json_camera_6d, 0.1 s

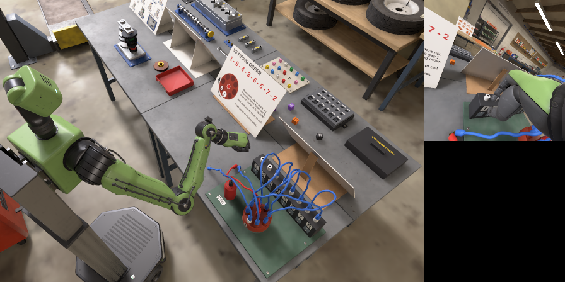R 130 33 1316, 27 53 80, 96 -18 -20, 7, tips 14 31 124, 16 62 126, 6 43 74, -10 40 66. Base. Camera 2113, 0 -58 -81
{"arm": {"position": [0.130, 0.033, 1.316], "rotation": [-0.041, -0.828, 0.560, 0.963, -0.183, -0.200], "gripper": 0.007, "thumb": [0.014, 0.031, 0.124], "index": [0.016, 0.062, 0.126], "middle": [0.006, 0.043, 0.074], "ring": [-0.010, 0.040, 0.066]}, "base": [0.000, 0.000, 0.000]}

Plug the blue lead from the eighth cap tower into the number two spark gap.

{"arm": {"position": [0.130, 0.033, 1.317], "rotation": [-0.041, -0.827, 0.561, 0.963, -0.182, -0.199], "gripper": 0.006, "thumb": [0.015, 0.032, 0.125], "index": [0.017, 0.062, 0.126], "middle": [0.006, 0.043, 0.073], "ring": [-0.010, 0.040, 0.066]}, "base": [0.050, 0.000, 0.000]}
